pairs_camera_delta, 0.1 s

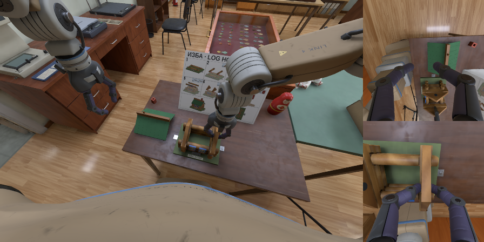R 139 61 517, 2 54 84, 97 21 -16, 8, tips 0 -10 146, 0 15 146. L -244 -55 419, 0 54 84, 26 -81 52, 36, tips 0 26 146, 0 -26 146. Base. Head 5 57. Camera 578, 0 -54 -84

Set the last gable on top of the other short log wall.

R: position x=+0 y=+3 z=+4 grip=-8 thumb thumb_x=+0 thumb_y=+12 thumb_z=-5 index index_x=+0 index_y=-19 index_z=-8 | L: position x=+0 y=+0 z=+0 grip=+1 index index_x=+0 index_y=+0 index_z=+0 | base forward=+0 left=+0 turn_left=+0.0
